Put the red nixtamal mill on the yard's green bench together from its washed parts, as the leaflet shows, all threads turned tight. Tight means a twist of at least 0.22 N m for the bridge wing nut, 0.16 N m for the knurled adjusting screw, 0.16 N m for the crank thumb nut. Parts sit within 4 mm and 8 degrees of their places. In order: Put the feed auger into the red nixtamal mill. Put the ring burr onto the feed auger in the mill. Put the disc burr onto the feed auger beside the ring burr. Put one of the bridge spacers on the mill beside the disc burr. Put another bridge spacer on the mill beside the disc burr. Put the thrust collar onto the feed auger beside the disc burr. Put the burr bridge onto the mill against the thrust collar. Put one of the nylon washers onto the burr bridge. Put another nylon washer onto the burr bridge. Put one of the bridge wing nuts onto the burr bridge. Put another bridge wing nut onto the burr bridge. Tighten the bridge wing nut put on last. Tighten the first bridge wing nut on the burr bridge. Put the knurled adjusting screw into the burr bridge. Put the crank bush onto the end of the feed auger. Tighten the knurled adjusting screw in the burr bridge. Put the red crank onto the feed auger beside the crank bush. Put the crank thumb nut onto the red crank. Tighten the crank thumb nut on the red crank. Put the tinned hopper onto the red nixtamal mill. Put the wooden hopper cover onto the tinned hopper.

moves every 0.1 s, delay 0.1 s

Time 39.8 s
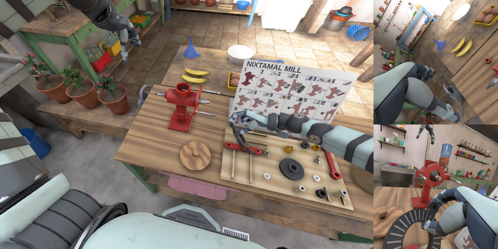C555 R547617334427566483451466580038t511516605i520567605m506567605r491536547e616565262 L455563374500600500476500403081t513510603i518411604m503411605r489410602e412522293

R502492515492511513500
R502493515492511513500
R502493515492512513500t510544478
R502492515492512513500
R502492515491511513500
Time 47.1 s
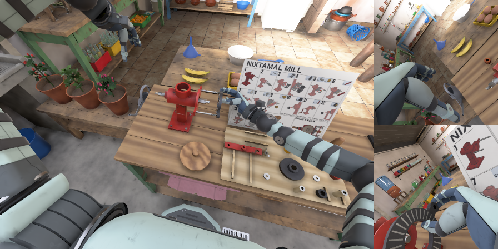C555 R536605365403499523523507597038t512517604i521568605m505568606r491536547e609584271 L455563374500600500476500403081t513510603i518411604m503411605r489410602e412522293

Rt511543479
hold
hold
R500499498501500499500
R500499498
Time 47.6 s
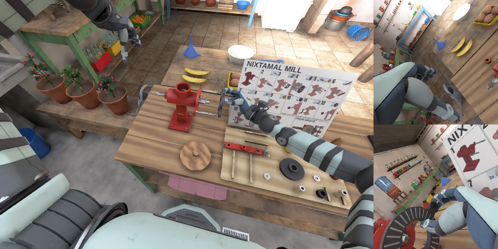C555 R538605364403499524524507597038t514517604i521568605m505567606r491536547e610584270 L455563374500600500476500403081t513510603i518411604m503411605r489410602e412522293

R500499498501500499500
hold
hold
R500498499
hold
R499498499503500499500t506543479
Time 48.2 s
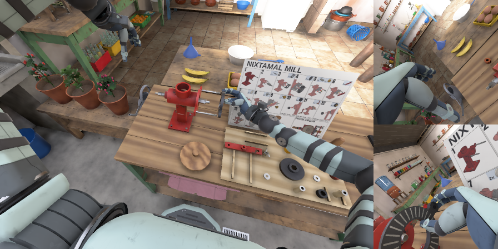C555 R538606364403501524524504597038t515516604i521568605m505567606r491536547e610584270 L455563374500600500476500403081t513510603i518411604m503411605r489410602e412522293

R498498499506500498500
R499499499504500499500
R499499499
R497499499
R496498499
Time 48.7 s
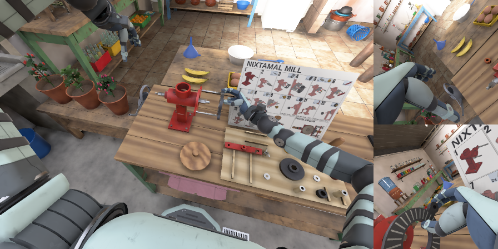C555 R537606364403501524524498597038t512517604i521568605m505567606r491536547e609585270 L455563374500600500476500403081t513510603i518411604m503411605r489410602e412522293

R495498500
R495498500
R496498499500500500500
hold
hold
R503498498
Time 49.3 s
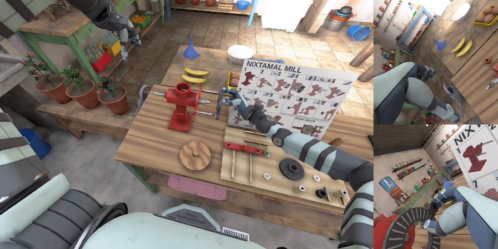C555 R535606365403501523523498597038t512517604i521568605m505567606r491536547e608585271 L455563374500600500476500403081t513510603i518411604m503411605r489410602e412522293

R508498497
R507498497
hold
hold
hold
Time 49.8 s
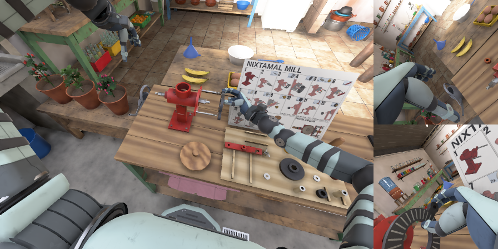C555 R538606364403501524524498597038t512517604i521568605m505567606r491536547e609585270 L455563374500600500476500403081t513510603i518411604m503411605r489410602e412522293

R499499499497500501500
R499500499494501501500
R500499499495501501500
hold
Rt510543479i496475494m499476491
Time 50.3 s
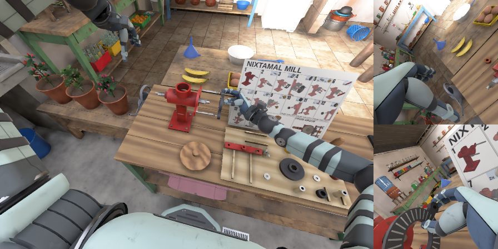C555 R538606364403501525525503597038t512517604i521568605m505567606r491536547e609584270 L455563374500600500476500403081t513510603i518411604m503411605r489410602e412522293

hold
hold
R499498499499499500500
R499497499
hold
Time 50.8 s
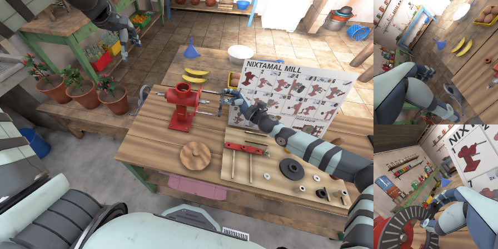C555 R537606365403501524524504597038t516516604i518568605m503566605r491536547e609583270 L455563374500600500476500403081t513510603i518411604m503411605r489410602e412522293

R499498499
R498498499t505543479i499475494m502478492
R496498500
R495498500
R495499500
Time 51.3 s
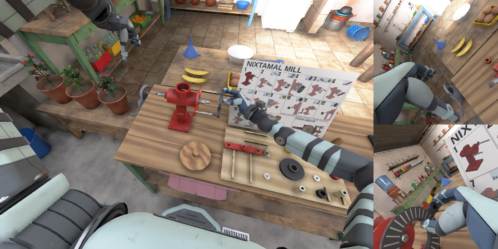C555 R536606365403501524524504597038t514516604i520568605m506567605r491536547e609583271 L455563374500600500476500403081t513510603i518411604m503411605r489410602e412522293

R496499499
hold
hold
R503498497e501503498
R508498496e503504495
R507499497e502502497
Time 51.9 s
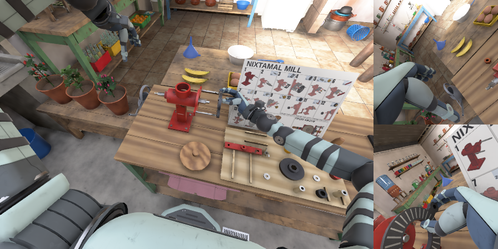C555 R536606365403501523523504597038t513517604i520568605m506567605r491536547e609584271 L455563374500600500476500403081t513510603i518411604m503411605r489410602e412522293

hold
hold
hold
R499498499500500502500
R499497499499500503500
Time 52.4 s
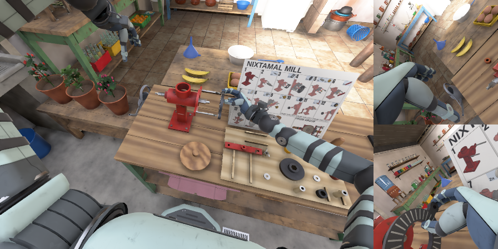C555 R538606365403500524524504597038t512517604i520568605m506568605r491536547e609585270 L455563374500600500476500403081t513510603i518411604m503411605r489410602e412522293

R499498498499500503500
hold
hold
hold
R499498499499500500500
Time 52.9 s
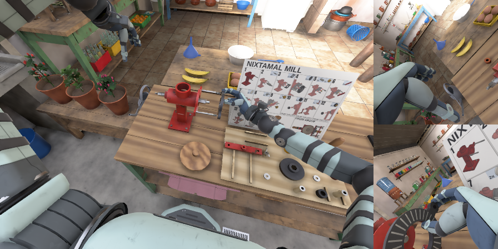C555 R538606364403498524524505597038t511517604i520568605m506568605r491536547e609585270 L455563374500600500476500403081t513510603i518411604m503411605r489410602e412522293

R498498499
hold
R499498499
R498498500
R496498500
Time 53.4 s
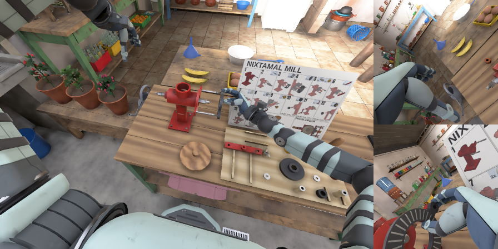C555 R537605365403498524524505597038t511517604i520568605m506568605r491536547e609585270 L455563374500600500476500403081t513510603i518411604m503411605r489410602e412522293

R495498500
R495498500
Rt511543479
hold
hold
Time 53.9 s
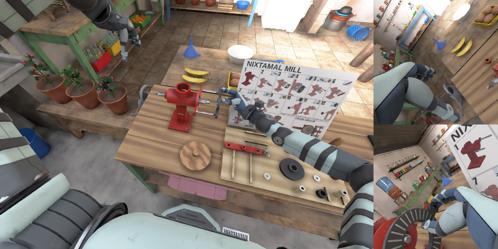C555 R535606365403498524524505597038t512517604i520568605m506568605r491536547e608585271 L455563374500600500476500403081t513510603i518411604m503411605r489410602e412522293

R495498499
R490498501
R488498501
R489499501t508534487i497481496m499482494
R493499500t503512498i499493500m500493499
Rt500499500i500501500m500500501
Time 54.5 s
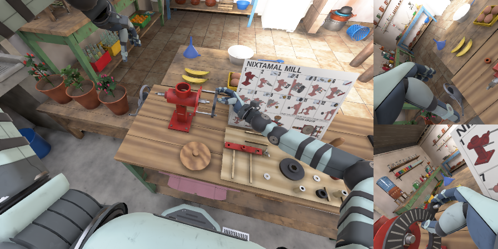C555 R531606366403498524524505597038t512517604i520568605m506568605r491536547e606586273 L455563374500600500476500403081t513510603i518411604m503411605r489410602e412522293

Rm500501500
Rt501500500i500501500
Ri500501500m500500499
Rt502499500i500503500m501502500
R500499499t502494500i500506500m501506500r500499502
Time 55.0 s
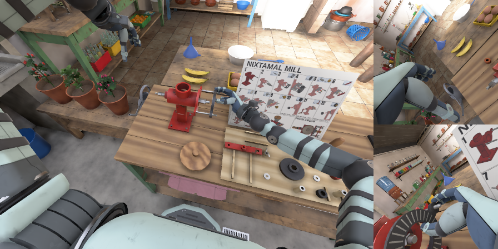C555 R530606366403498524524506597045t511513604i521571606m506571605r491536547e606586274 L455563374500600500476500403081t513510603i518411604m503411605r489410602e412522293

Rt502488499i499508499m500510499r500498505
Rt502489499i499507499m499508499r500498506
Rt500495500i500504500m499503500r500499505
Ri500501500m499499500r500500504
Rt500502500i500498500m500497500
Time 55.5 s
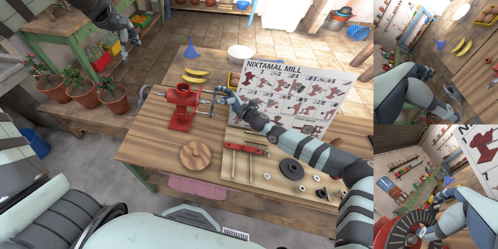C555 R530605366403498524524506597064t512502604i520579605m505579605r492534554e606586274 L455563374500600500476500403081t513510603i518411604m503411605r489410602e412522293

Rt500502500i500497500m500497500
Ri500497500m500497500
Ri500497500m500497500
hold
R502499498501500500500
R513499496502500499500
R524499491503500498500
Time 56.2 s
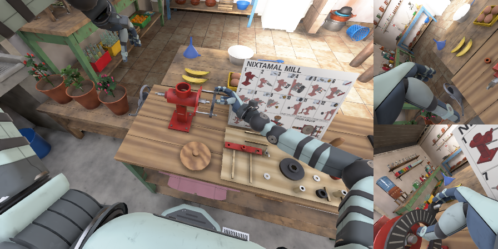C555 R531605366403498524524505597058t513504604i520575605m505575605r492534555e606586274 L455563374500600500476500403081t513510603i518411604m503411605r489410602e413522293

R523499482504500498500
R514499473503499498500
R499499471
R485499475
R477500488
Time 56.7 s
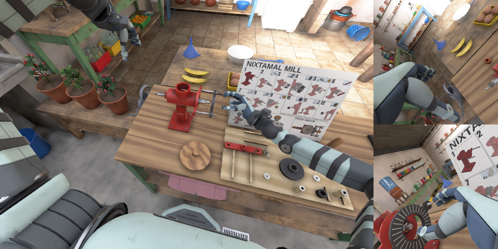C555 R537605355403500523523500597058t513504604i520575605m505575605r492534555e613584265 L455562374500600500476500403081t513510603i518411604m503411605r489410602e412522294

R476500499
R478500504e490507512
R480499504
R481499503
R481499503
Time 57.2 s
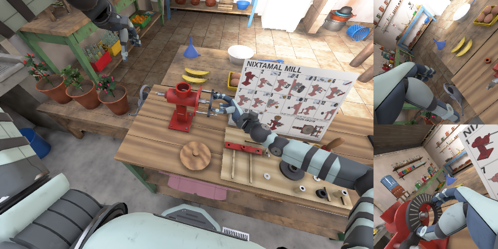C555 R527605355403500523523500597058t513504604i520575605m505574605r492534555e610586269 L455563374500600500476500403081t513510603i518411604m503411605r489410602e412522293

R483499503
R486499502
R489499501m500501501
R491499501
hold
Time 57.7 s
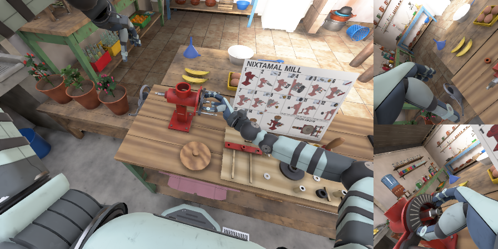C555 R518605357403500523523500597058t513504604i520575605m505575605r492534555e605587274 L455563374500600500476500403081t513510603i518411604m503411605r489410602e413522293

R498500499
hold
hold
R519499495
R539499490500500499500t500503500i500497500m500498500
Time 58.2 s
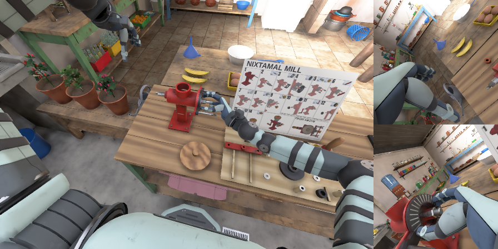C555 R518605357403500523523500597058t512504604i520575605m506575606r492534555e605587275 L455563374500600500476500403081t513510603i518411604m503411605r489410602e413522294

R551499485498502497500t500505500i500495500m500495499
R552500481495504494500e528483463
R546501479490507488500t500506500i500497500e525476463
R537501479486509483500t501514499i500493500m500495499r500500498e520472466
R529501479484510481500t500499500i500500501m500499500r500500501
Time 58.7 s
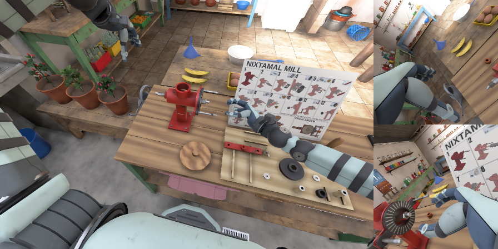C555 R543607348406516530531507595046t513511604i520569605m505570605r492534555e618579258 L455563374500600500476500403081t513510603i518411604m503411605r489410602e412522294

R524502480484510480500t500496500i500502500r500500501
R522503480484510480500i500503500
R522503480484510480500
R522502481484510479500
R522502481484511479500
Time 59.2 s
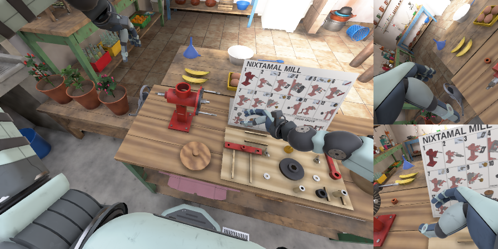C555 R557610338426558535554518583047t513510604i520569605m505569605r492534555e623565247 L455563374500600500476500403081t513510603i518411604m503411605r489410602e412522294

R522503481484511480500
R524504479483511479500
R528505476483511479500
R533506473484510480500e483472515
R537507469485510481500e486469506
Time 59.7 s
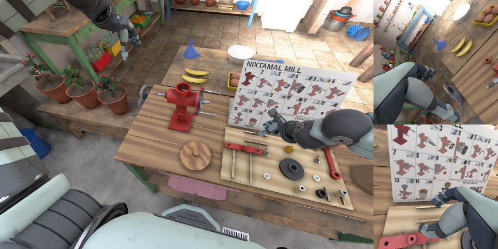C555 R575613324464590524577514563047t513509604i520569605m505569605r492534555e616547255 L455563374500600500476500403081t513510603i518411604m503411605r489410602e413522294

R541508467486509483500e486470501
R541509466487508485500e489474496
R541510466489507487500e491478493
R541512467490507488500e491481494
R538514470491506489500e489483500
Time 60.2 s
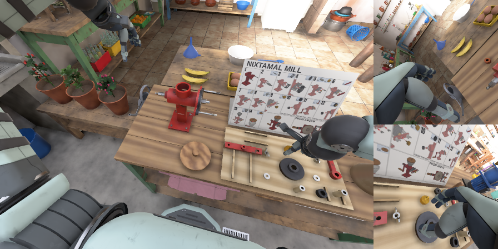C555 R598619306492600506588504548047t513509604i520569605m505569605r492534555e611533252 L455563374500600500476500403081t513510603i518411604m503411605r489410602e413522294

R526520479494504492500e488489510
R512524490497502496500e491499518
R504518496e496504514
Re499503505
hold
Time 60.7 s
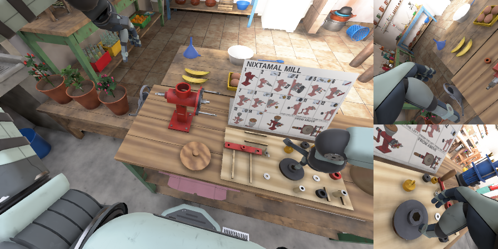C555 R605628300500600500590500545047t513509604i520569605m505569605r492534555e608532256 L455563374500600500476500403081t513510603i518411604m503411605r489410602e413522294

hold
R499512499
R498524500
R499524500
R499517500
